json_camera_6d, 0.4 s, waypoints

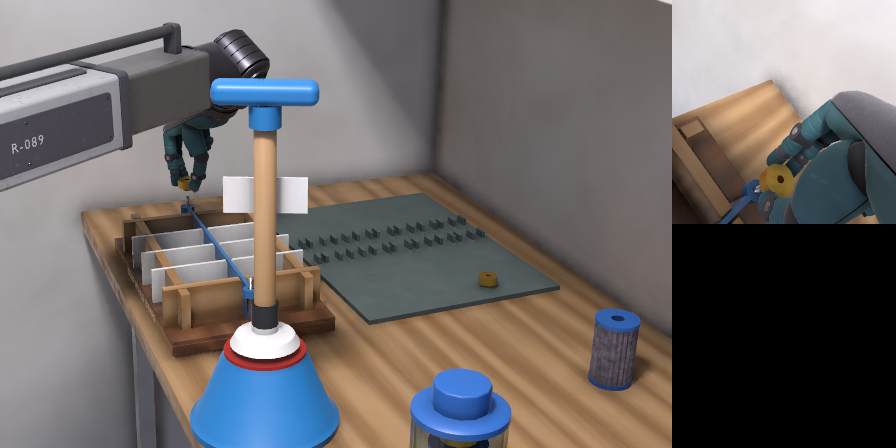R -226 -68 1696, -2 93 36, -67 -28 68, 19, tips 15 29 122, 24 62 123, 6 64 122, -8 29 64, -17 31 57. Base. Camera 683, 2 -93 -37
{"arm": {"position": [-0.226, -0.068, 1.696], "rotation": [-0.739, 0.229, -0.633, -0.673, -0.284, 0.683], "gripper": 0.019, "thumb": [0.015, 0.029, 0.122], "index": [0.024, 0.062, 0.123], "middle": [0.006, 0.064, 0.122], "ring": [-0.008, 0.029, 0.064], "little": [-0.017, 0.031, 0.057]}, "base": [0.000, 0.000, 0.000]}

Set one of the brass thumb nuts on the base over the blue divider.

{"arm": {"position": [-0.228, -0.061, 1.700], "rotation": [-0.739, 0.226, -0.634, -0.673, -0.288, 0.682], "gripper": 0.005, "thumb": [0.016, 0.043, 0.117], "index": [0.023, 0.056, 0.121], "middle": [0.006, 0.057, 0.120], "ring": [-0.008, 0.029, 0.063], "little": [-0.016, 0.031, 0.058]}, "base": [0.000, 0.000, 0.000]}
